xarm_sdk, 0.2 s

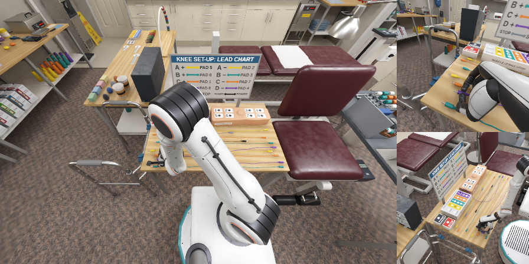R 396 406 20, -3 45 -89, 100 7 0, 0, tips 25 53 154, 26 79 156, 9 63 92, -14 59 83, -31 58 75. Base. Head 0 54. Camera 14 159 863, 58 0 -81, 0 -100 0
arm.set_servo_cartesian([396.5, 405.8, 19.8, 179.8, -26.7, 94.4])
arm.set_gripper_position(0)
arm.move_thumb(25.0, 53.0, 154.2)
arm.move_index(26.5, 78.6, 155.8)
arm.move_middle(9.2, 62.7, 92.2)
arm.move_ring(-14.3, 58.6, 83.1)
arm.move_little(-30.7, 58.1, 74.7)
base.move(0.0, 0.0, 0.0)
head.move(0.1, 54.5)

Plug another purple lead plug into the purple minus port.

arm.set_servo_cartesian([403.0, 399.4, 52.1, 178.9, -23.5, 95.5])
arm.move_thumb(25.9, 63.3, 149.6)
arm.move_index(27.9, 69.6, 151.2)
arm.move_middle(9.2, 63.6, 89.1)
arm.move_ring(-14.0, 59.3, 80.3)
arm.move_little(-30.3, 58.5, 73.2)
